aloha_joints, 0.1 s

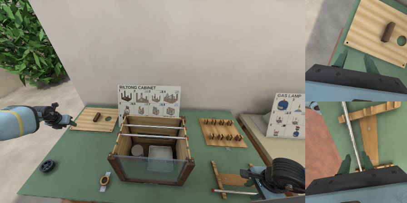R joints 89 94 -117 128 -122 55 -36, 230 -440 56, -1 -1 -100, 99 -16 0, 34. L joints 100 43 -117 50 -74 39 5, 650 473 85, 38 0 -92, 1 -100 0, 50. Torso joints 470. Base. Head -6 40. Camera 156 -8 659, 76 -7 -64, -10 -100 0
[1.740, 0.753, -2.047, 0.867, -1.296, 0.675, 0.089, 0.46, 1.551, 1.634, -2.037, 2.229, -2.125, 0.965, -0.633, 0.31, 0.470, 0.000, 0.000, 0.000, -0.098, 0.701]

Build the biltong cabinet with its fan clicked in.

[1.740, 0.753, -2.047, 0.866, -1.296, 0.675, 0.089, 0.46, 1.542, 1.621, -2.043, 2.217, -2.135, 0.951, -0.624, 0.31, 0.470, 0.000, 0.000, 0.000, -0.099, 0.703]
